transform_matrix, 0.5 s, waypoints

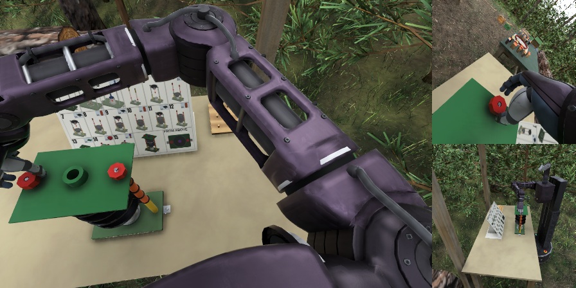R 384 247 291, 0 0 -100, 26 97 0, 41, tips 4 13 104, 20 66 105, 5 66 105, -8 34 55, -18 33 50. Base. Camera 118 -28 630, 50 -20 -84, -37 -93 0
matrix: -0.966 0.260 0.001 0.384 0.260 0.966 0.001 0.247 -0.001 0.001 -1.000 0.291; gripper: 0.041; thumb: 0.004 0.013 0.104; index: 0.020 0.066 0.105; middle: 0.005 0.066 0.105; ring: -0.008 0.034 0.055; little: -0.018 0.033 0.050
base: 0.000 0.000 0.000

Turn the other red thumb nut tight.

matrix: -0.966 0.260 0.002 0.377 0.260 0.966 0.001 0.274 -0.002 0.002 -1.000 0.292; gripper: 0.042; thumb: 0.017 0.012 0.104; index: 0.021 0.066 0.105
base: 0.000 0.000 0.001
